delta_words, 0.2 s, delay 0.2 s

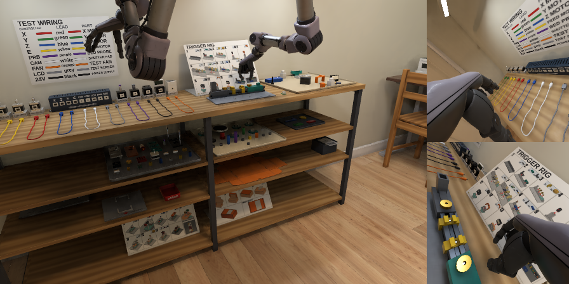R 170 305 1600, 1 100 0, -81 0 58, 19, tips 15 23 124, 22 70 126, 5 43 74, -11 40 66, -27 38 59. L -419 96 1148, -25 97 -4, 97 25 -6, 96, tips 15 12 123, 26 -105 124, 5 -106 125, -16 -106 122, -40 -102 103. Base. Camera 1236, -2 39 92, 100 5 0

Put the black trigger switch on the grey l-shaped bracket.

R right 12 down 2 away 28 ccw 16 close 1t500500500i500501500m500500500r500499499l500500499 B500500500
